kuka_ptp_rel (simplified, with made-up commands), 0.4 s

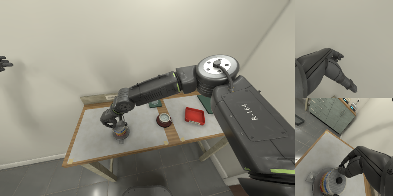R joints 104 3 -113 99 96 -30 9, 396 168 81, 0 0 -100, 8 100 0, 3, tips 13 29 104, 13 51 105, 5 37 59, -9 34 53, -18 33 48. L joints 144 105 -114 108 -103 42 -89, 499 502 366, 79 -58 -22, -58 -81 3, 81, tips 13 10 103, 18 -89 104, 3 -90 105, -11 -90 102, -24 -88 86. Torso joints 683. Base. Camera 135 0 518, 72 -3 -69, -3 -100 0

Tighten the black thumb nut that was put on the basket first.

R: PTP_REL {A1 3.31, A2 -1.60, A3 -1.62, A4 4.98, A5 -21.23, A6 -3.30, A7 36.90}
R: GRIP(0.0)
R: SET_middle({middle_x 0.1, middle_y 0.1, middle_z -2.3})
R: SET_ring({ring_x 0.1, ring_y -0.1, ring_z -2.4})
R: SET_little({little_x -0.5, little_y 0.1, little_z -2.9})
L: PTP_REL {A1 0.06, A2 -0.15, A3 0.11, A4 -0.08, A5 0.07, A6 0.16, A7 0.04}
SET_torso({t1 -1.4})
